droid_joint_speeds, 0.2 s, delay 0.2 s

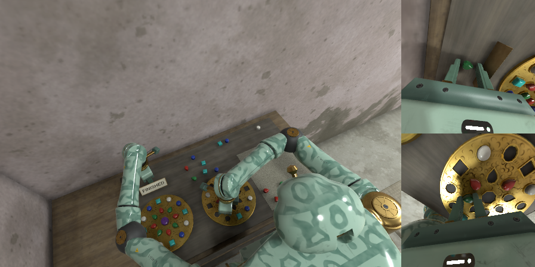R joints 102 -1 -93 105 119 -106 81, 375 76 41, 0 1 -100, 85 -52 -1, 23. L joints 84 38 -59 67 110 -123 -15, 641 328 29, 0 0 -100, -99 -17 0, 37. Torso joints 190. Base. Camera 130 231 928, 57 -19 -80, -40 -91 -6

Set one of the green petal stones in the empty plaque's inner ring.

[0.00, 0.01, 0.00, 0.01, 0.00, 0.00, 0.00, 0.70, 0.00, 0.00, 0.00, 0.00, 0.00, 0.00, -0.02, 1.00, 0.000, 0.000, 0.000, 0.00]
